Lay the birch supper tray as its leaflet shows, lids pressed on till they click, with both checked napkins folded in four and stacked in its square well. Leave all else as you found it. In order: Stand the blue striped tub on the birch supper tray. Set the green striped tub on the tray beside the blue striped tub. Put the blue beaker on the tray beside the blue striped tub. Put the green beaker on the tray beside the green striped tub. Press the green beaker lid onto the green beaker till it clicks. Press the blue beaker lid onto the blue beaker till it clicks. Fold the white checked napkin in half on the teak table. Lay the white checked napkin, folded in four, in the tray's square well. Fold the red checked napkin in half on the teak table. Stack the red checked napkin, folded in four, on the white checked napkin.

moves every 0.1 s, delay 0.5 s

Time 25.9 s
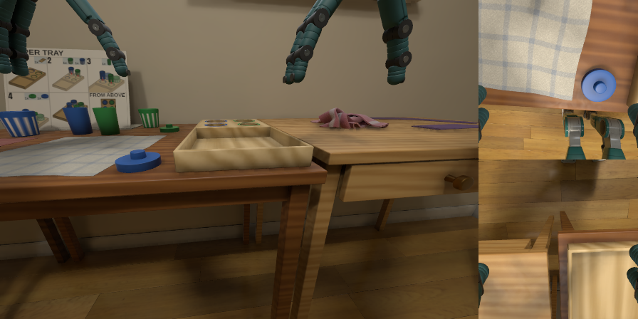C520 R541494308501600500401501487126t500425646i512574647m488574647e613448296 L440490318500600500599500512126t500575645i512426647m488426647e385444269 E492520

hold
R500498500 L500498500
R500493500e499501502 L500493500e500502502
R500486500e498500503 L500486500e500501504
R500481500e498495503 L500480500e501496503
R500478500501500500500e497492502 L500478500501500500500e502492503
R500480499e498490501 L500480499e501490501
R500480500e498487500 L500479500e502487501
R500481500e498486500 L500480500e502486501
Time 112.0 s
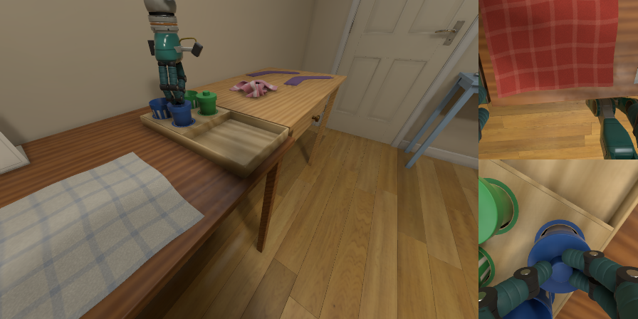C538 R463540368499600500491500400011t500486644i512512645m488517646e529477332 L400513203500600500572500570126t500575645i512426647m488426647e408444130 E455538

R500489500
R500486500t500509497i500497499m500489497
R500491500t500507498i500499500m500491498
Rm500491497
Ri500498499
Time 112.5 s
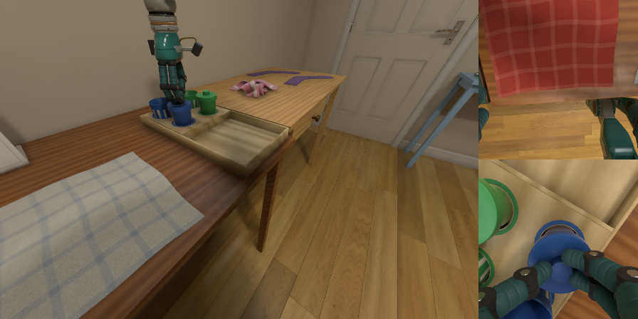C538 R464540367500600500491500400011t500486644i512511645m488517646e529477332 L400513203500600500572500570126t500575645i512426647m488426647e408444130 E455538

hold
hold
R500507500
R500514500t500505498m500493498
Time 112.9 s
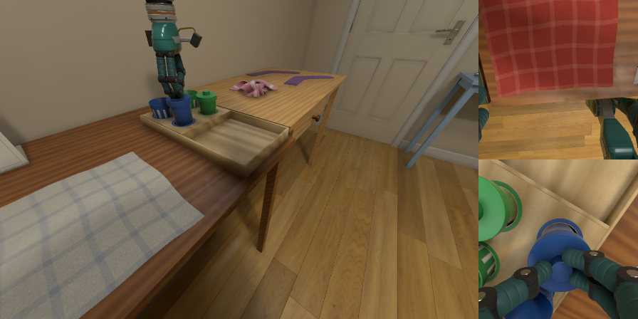C538 R464536367500600500491500400011t500486644i512512646m488517647e529475332 L400512203500600500572500570126t500575645i512426647m488426647e408444130 E455538

R500512500t500502499i500499500m500498499
R500503500t500499500i500501500m500501500
Rt500498500i500503500m500502500
Rt500497500i500504500m500503500
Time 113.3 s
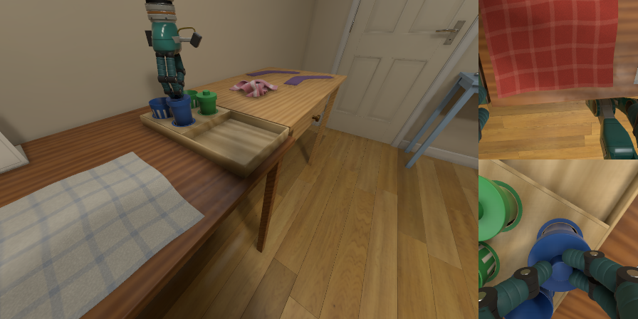C538 R464536367500600500491500400011t500486644i512512645m488517647e529475332 L400512203500600500572500570126t500575645i512426647m488426647e408444130 E455538

Rt500496500i500505500m500504500
Rt500488501i500514501m500511500
Rt500482501i500519501m500515500
hold
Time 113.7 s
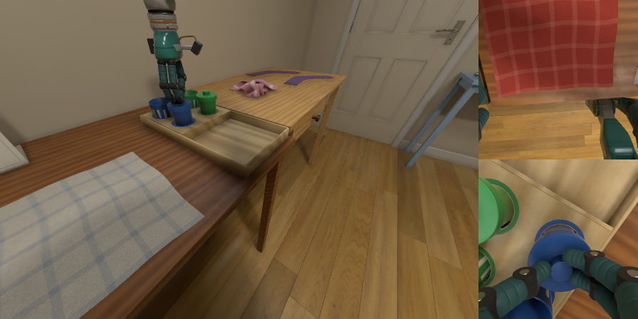C538 R464539367500600500491500400014t500485645i512512646m488518647e529477332 L400512203500600500572500570126t500575645i512426647m488426647e408444130 E455538

Rm500507499
hold
Ri500502500
hold
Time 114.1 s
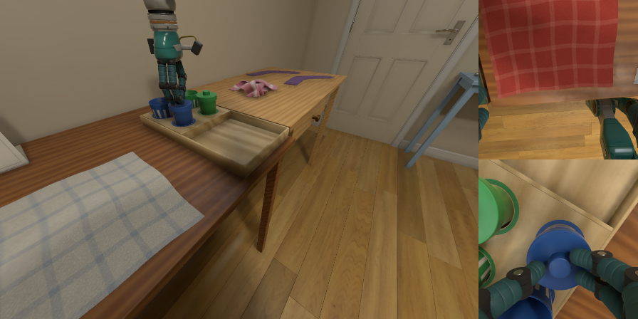C538 R464539367500600500491500400030t500477645i512522646m488525647e529477332 L400512203500600500572500570126t500575645i512426647m488426647e408444130 E455538

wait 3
E508500
E532500
E565500
E597500
E618500
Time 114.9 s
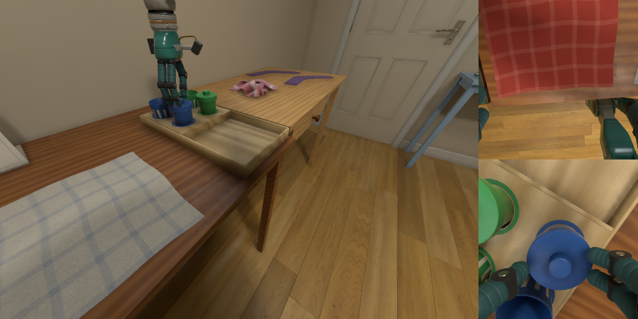C538 R464539367500600500491500400053t500464646i512535646m488535646e529477332 L400512203500600500572500570126t500575645i512426647m488426647e408444130 E455538

E623500
E610500
E582500
hold
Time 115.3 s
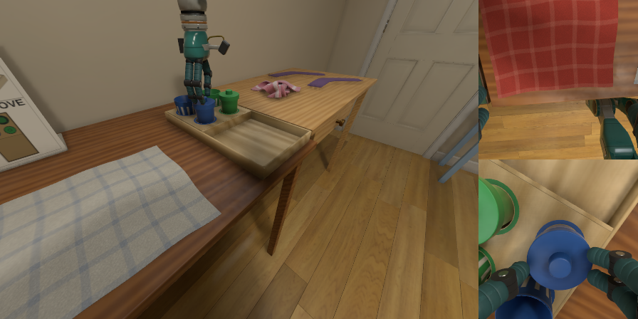C538 R488539372500600500475500403053t500464646i512535646m488535646e546477326 L397512221500600500582500557126t500575645i512426647m488426647e393444147 E464538

hold
hold
hold
hold
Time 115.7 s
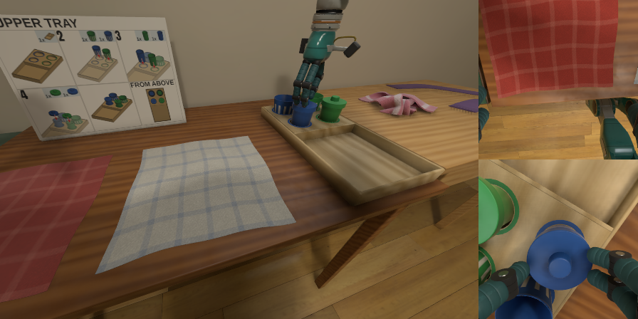C538 R561539362500600500431500428053t500464646i512535646m488535646e590477293 L409512273500600500600500510126t500575645i512426647m488426647e369444210 E493538

hold
hold
R500489500 L507500504500493500500t500493500i500507500m500507500
R499477498500499500500t500504500i500496500m500496500 L516500509500484500500t500488500i500512500m500512500
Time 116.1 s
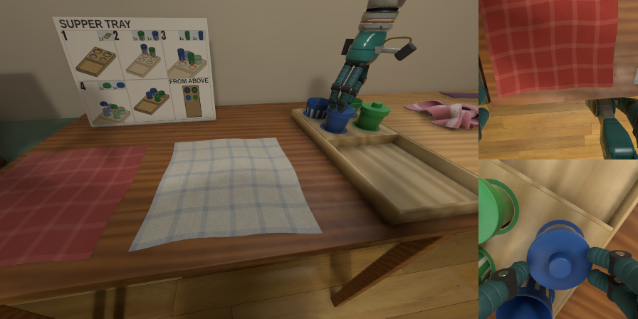C538 R576539355500600500423500436053t500464646i512535646m488535646e597477283 L414512284500600500600500499126t500575645i512426647m488426647e368444226 E500538

R490471490500493500500t500503500i500498500m500498500 L523500514500477500500t500489500i500511500m500511500
R480473479500486500500t500507499i500495500m500495500 L527500517500472500500t500491500i500511500m500511500
R473476472500480500500t500502500i500499500m500499500 L530499519500470500500t500493500i500511500m500511500
R469481467499477500500t500506499i500495500m500495500e513491494 L531499519500469500500t500494500i500511500m500511500
R467484466499476500500t500499500i500499500m500499500e509492495 L530500518500469500500t500494500i500511500m500511500
R467484466499476500500 L530500518500469500500t500494500i500511500m500511500
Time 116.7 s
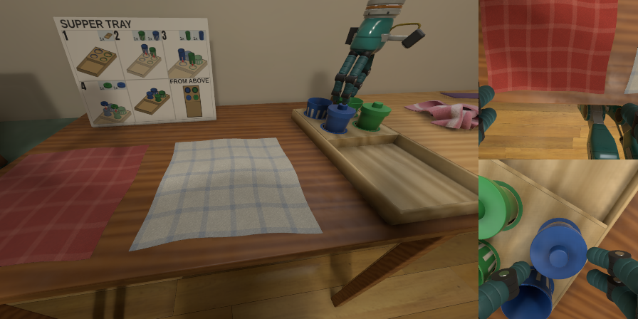C538 R575533354500600500425500434050t500466646i512533646m488533646e598475283 L419512286500600500599500514114t500566646i512435647m488435647e368446230 E500538

R467484465499476500500i500501500 L530499518500469500500t500493500i500511500m500511500
R467486465499476501500 L530501518500468500500t500492500i500511500m500511500e522505532
R468485467500477501500 L531500519500468500500t500491500i500512500m500512500
R470485469500478500500 L531499519500469500500t500491500i500510500m500510500
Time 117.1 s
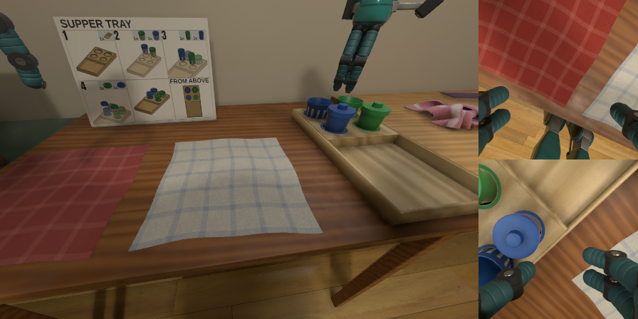C538 R563523341500600501448501415041t500471645i512530646m488530646e604471280 L432512294500600500582500557092t500557646i512448647m488448647e373453246 E500538

R476489475499482500500 L529500518500470500500t500491500i500505500m500505500
R482492482499487500500 L527500517501471500500t500491500i500504500m500504500
R491496491 L523500513501477500500i500501500m500501500
R497499497500498500500 L517500509500483500500t500495499i500507499m500507499
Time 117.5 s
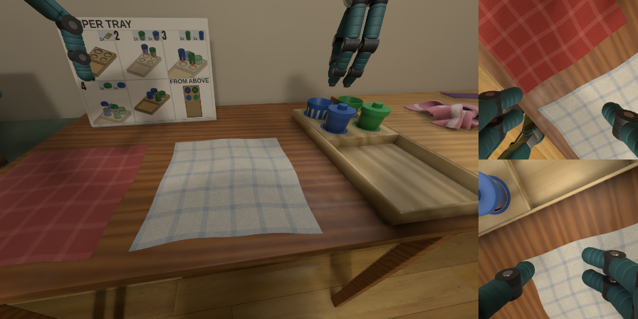C538 R548516326500600501482501402044t500469645i512530646m488530646e606469279 L445512302500600500547500588071t500549646i512461647m488461647e381457260 E500538

R500500500 L508500505500491500500i500501500m500501500
L502500502t500495499i500503499m500503499
Lt500497500i500498500m500498500
hold
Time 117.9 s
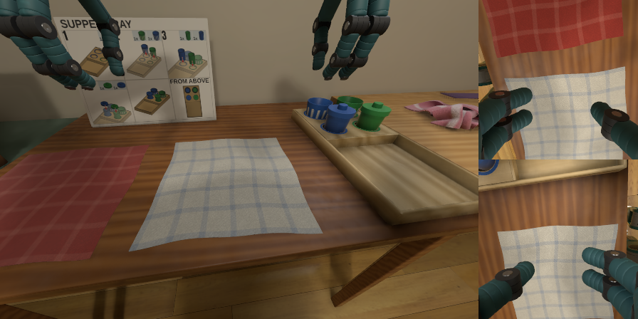C538 R539512317500600501506501400044t500469645i512530646m488530646e603467281 L458512310500600500505500600053t500538646i512468647m488468647e392460272 E500538

R500502500t500504500i500496500m500496500 L500502500t500497500i500504500m500504500
R499511501i500495500m500495500 L502511500t500495500
R497523501t500504500 L503523501
R496535501499500500500i500499500m500499500 L504535502t500496500
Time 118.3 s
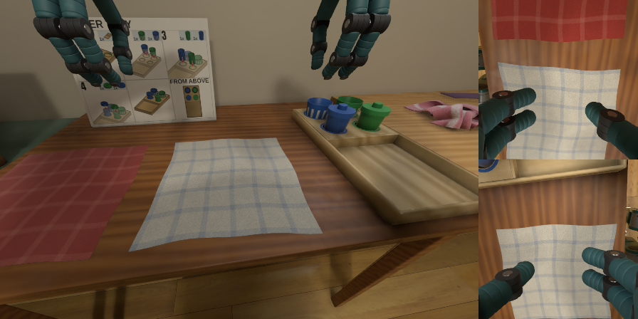C538 R538512316500600501507501400044t500469645i512530646m488530646e602467281 L461512312500600500494500600044t500533645i512472646m488472646e396460276 E500538

R495543501t500506499i500496499m500496499 L506543503t500497500i500503500m500503500
R495548501t500501500i500499500m500499500 L507547502i500500501m500500501
R495548501t500505499i500495499m500495499e496522498 L507548502500499500500t500497500i500503500m500503500
R495548501t500498501i500500501m500500501e494521498 L506548502t500500501i500499500m500499500
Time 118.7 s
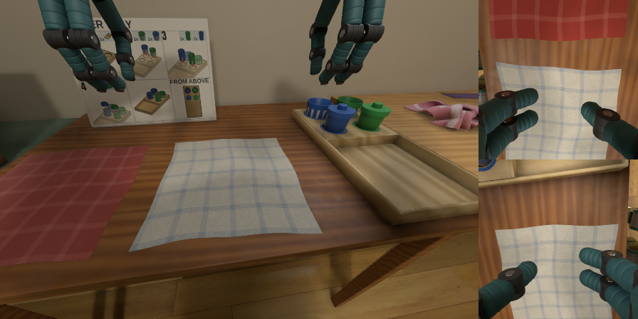C538 R538515317500600501507501400037t500472645i512527646m488527646e602468281 L462515312500600500494500600038t500529645i512474646m488474646e396461276 E500538

R494548501e493523498 L506548502
R495542501500500501500 L505542502500500499500t500501500
R497536501t500499500i500501500m500501500 L504536501
R498528501 L502528501
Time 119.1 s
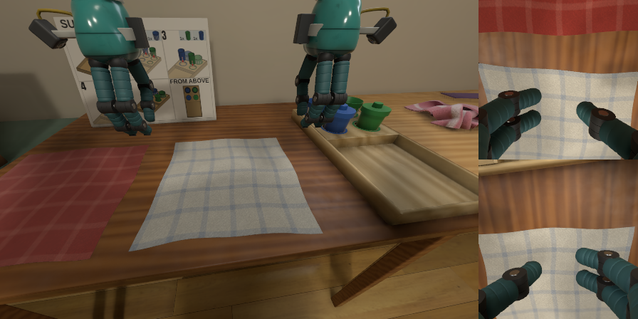C538 R536532317500600499507499400031t500476645i512524646m488524646e601477281 L464532313500600500494500600032t500526645i512476647m488476647e398470277 E500538

R500523500 L501523499
R500517500 L500517500
R500513500 L500513500
L500507500
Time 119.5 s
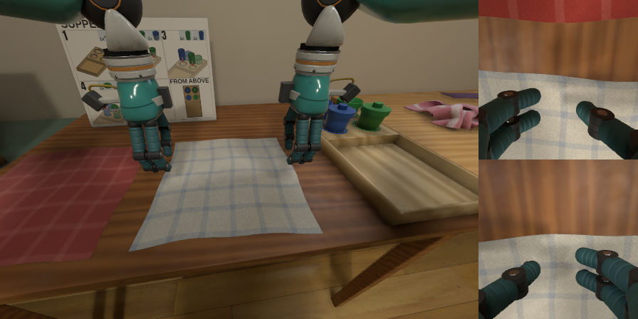C538 R534554317500600499507499400032t500474646i512524647m488524647e598487280 L467554314500600499493501600033t500526646i512476647m488476647e402481278 E500538

R501503500
hold
hold
L499505500i500500501
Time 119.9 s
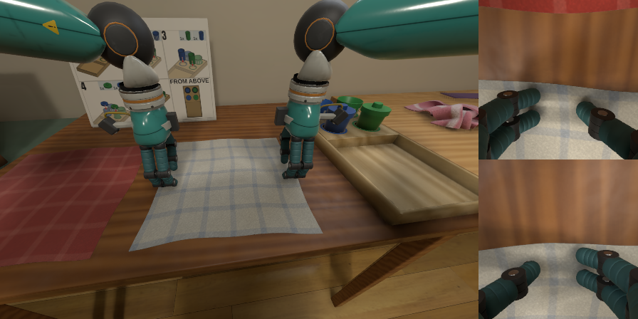C538 R534563318500600499507499400033t500474645i512524647m488524647e596492279 L467563314500600499493501600033t500525645i512475646m488475646e404487278 E500538

Rt500504500i500497500m500496500 L499503500t500497501i500503501m500503501
Ri500496500m500495500 Lt500496501i500504501m500504501
Rt500504500 Lt500495500m500505500
Rt500504500i500496500m500495500 Lt500494500i500505500m500506500
Rt500504500m500496500 Lt500494500i500505500m500506500
Rt500504500i500497500m500496500 Lt500494500i500505500m500505500
Rt500504500i500497500m500496500 Lt500494499i500505500m500505500
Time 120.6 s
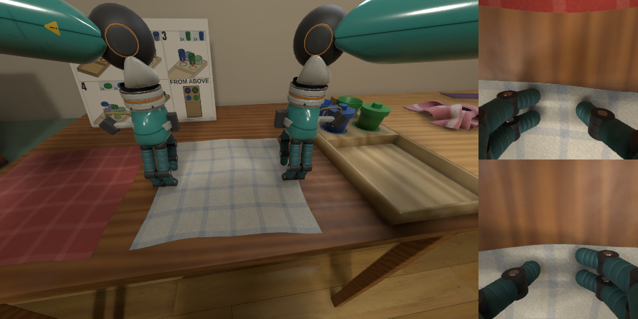C538 R534564318499600499507499400030t500476645i512523646m488523646e596493279 L467563314500600499493501600032t500525646i512476646m488476647e404487278 E500538

Rt500504501i500497501m500496501 Lt500493499i500505500m500505500
Ri500497501m500496501 Li500504500m500505500
Rt500504500i500496500m500495500 Lt500495500i500504500m500505500
Rt500505500i500495500m500494500 Lt500496500i500504500m500505500
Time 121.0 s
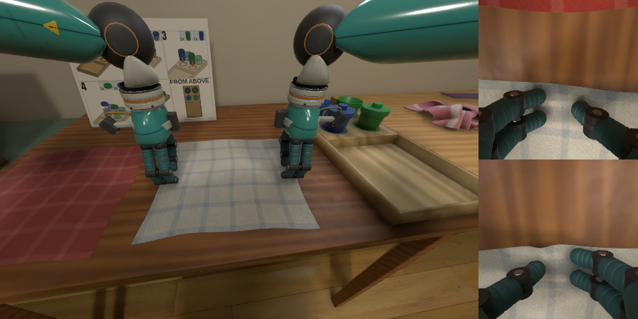C538 R534564318499600500507500400021t500480645i512519646m488518646e596493279 L467563315501600500493500600022t500521646i512481646m488482647e404487278 E500538

Rt500506500i500495500m500494500 Lt500496500m500505500
R500503500500500499500i500496500m500494500 Lt500495500i500504500m500505500
Rt500505500i500495500m500494500 Lt500495500i500504501m500505500
R501503499t500505500i500495500m500494500 Lt500495500m500505500
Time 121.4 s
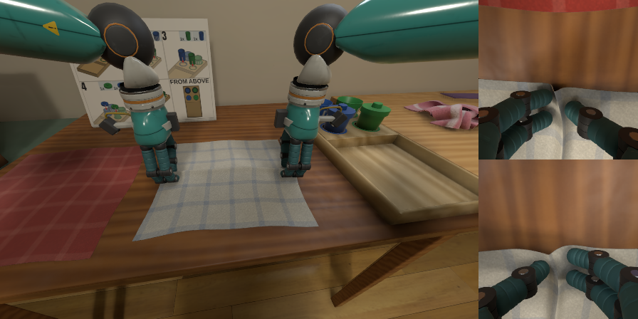C538 R534564318499600500507500400014t500483646i512516647m488514647e596493279 L467563314501600500493500600010t500514645i512487646m488488646e404487278 E500538

Rt500505500i500495500m500494500 Lt500495500i500504500m500505500
Rt500501500i500495500m500494500 Lt500494500i500505500m500505500
Ri500494499m500497499 L499504498t500498499i500506500
Ri500493499 Li500507500m500502499
